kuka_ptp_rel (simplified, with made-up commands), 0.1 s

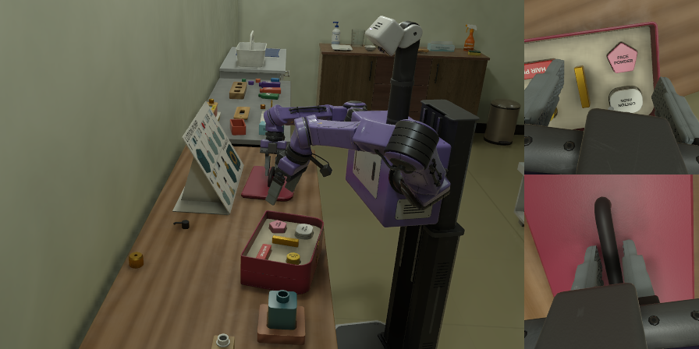R joints 109 116 69 130 -53 -101 -24, 328 -401 831, 10 28 -96, 94 -34 0, 25. L joints 145 42 58 128 -45 -67 49, 404 70 978, 25 -24 -94, -69 -72 0, 94. Torso joints 644. Base. Camera 724 1369 1617, -18 -90 -40, -98 19 3

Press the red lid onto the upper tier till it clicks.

R: PTP_REL {A1 0.00, A2 -0.09, A3 -0.18, A4 -0.05, A5 -0.16, A6 0.21, A7 -0.08}
R: GRIP(0.2)
L: PTP_REL {A1 1.17, A2 2.73, A3 -0.78, A4 -0.23, A5 1.32, A6 -2.49, A7 -1.60}
